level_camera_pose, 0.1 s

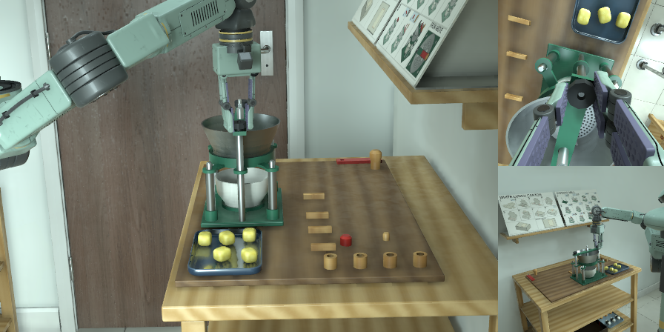R -31 358 1498, 0 100 -1, -97 0 -23, 27. Base. Camera 589, -1 29 96, 100 3 0
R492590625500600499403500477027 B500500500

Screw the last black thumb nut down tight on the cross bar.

R492589625500600500403500478037
